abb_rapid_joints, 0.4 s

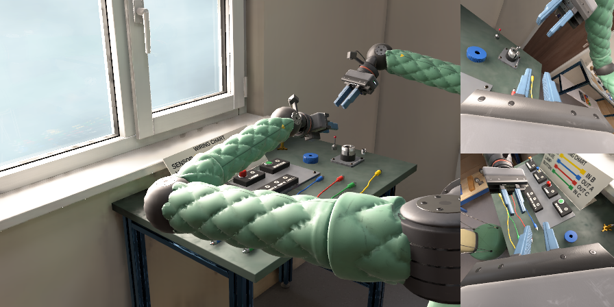R joints 83 64 -70 90 -51 76 -59, 822 -377 236, 7 76 -64, 100 -10 0, 24. L joints 80 20 -81 96 -72 26 0, 775 -275 185, 6 -95 -29, -87 -20 45, 24. Torso joints 468. Camera -236 844 666, 76 -55 -35, -59 -80 -2
T_ROB_R: MoveAbsJ [83.0,63.5,-70.3,90.4,-51.3,75.8,-59.0], vmax, fine, tool0;
T_ROB_R: g_MoveTo 24.1;
T_ROB_L: MoveAbsJ [80.2,20.3,-81.1,95.9,-72.1,25.9,0.2], vmax, fine, tool0;
T_ROB_L: g_MoveTo 24.0;
Set_torso [468.2];

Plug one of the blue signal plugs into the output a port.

T_ROB_L: MoveAbsJ [84.8,19.2,-89.1,94.6,-82.3,29.9,-1.5], vmax, fine, tool0;
